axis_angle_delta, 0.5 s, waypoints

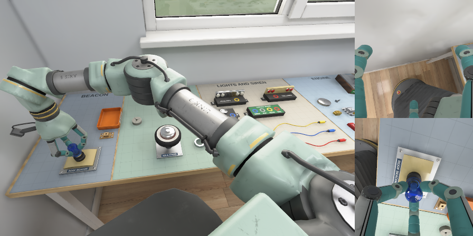R 553 68 75, 0 0 -100, 76 -65 0, 23, tips 0 -20 146, 17 10 146, -17 10 146. L 45 385 410, 52 34 -78, 85 -17 49, 142, tips 0 82 147, 71 -41 147, -71 -41 147. Base. Head -33 44. Camera 94 -43 523, 61 -39 -69, -54 -84 0

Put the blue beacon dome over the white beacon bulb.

right position: 0.0 0.0 -1.5; rotation: 0.00 -0.93 0.36 0.1; gripper: 0.8; thumb: 0.0 0.8 -0.3; index: -1.0 -0.6 -0.4; middle: 1.0 -0.6 -0.5
left position: 0.0 0.0 0.0; rotation: 0.99 -0.09 0.05 0.1
base: 0.0 0.0 0.0
